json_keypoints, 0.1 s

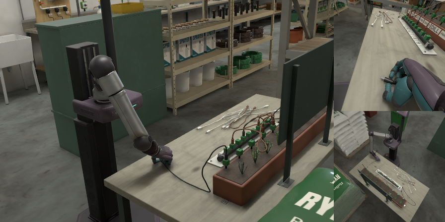R 399 6 -1, -38 18 -91, 43 90 0, 6, tips 18 32 107, 18 62 108, 6 43 74, -10 40 66, -21 39 60. Base. Camera 1399 -1027 845, -62 68 -38, 75 66 -6
{"arm": {"points": [444.8, -15.4, 107.4, 393.2, -5.3, -1.2, 404.5, 18.3, -1.3], "thumb": [17.7, 31.6, 106.7], "index": [18.3, 62.2, 107.8], "middle": [6.5, 43.4, 74.0], "ring": [-9.7, 40.1, 66.0], "little": [-21.3, 39.3, 59.6]}, "base": [0.0, 0.0, 0.000]}

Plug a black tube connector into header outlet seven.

{"arm": {"points": [445.5, -15.6, 104.0, 394.0, -5.4, -4.8, 405.3, 18.0, -4.8], "thumb": [17.7, 31.5, 106.7], "index": [18.2, 62.3, 107.9], "middle": [6.6, 43.5, 73.3], "ring": [-9.8, 40.1, 66.1], "little": [-20.7, 39.5, 59.4]}, "base": [0.0, 0.2, 0.000]}
